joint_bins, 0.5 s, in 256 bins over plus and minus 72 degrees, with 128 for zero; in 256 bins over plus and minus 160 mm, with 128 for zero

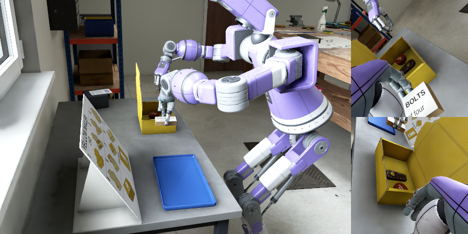R joints 25 71 13 93 103 -76 -59, 430 -430 115, 0 0 -100, 57 82 0, 31, tips 15 24 124, 24 70 125, 6 70 125, -10 40 66. L joints 113 38 -92 104 95 -49 -34, 482 2 117, 13 -1 -99, 6 100 0, 46, tips 15 -15 125, 24 -76 126, 7 -76 125, -10 -42 56. Torso joints 361. Base. Camera 685 1249 655, -18 -91 -39, -98 18 2

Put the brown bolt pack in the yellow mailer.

128 128 128 128 128 128 128 83 128 128 128 128 128 128 128 128 128 128 128 128 129 94 125 107 115 131 152 83 128 128 128 128 128 128 128 128 128 128 128 128 129 128 128 128
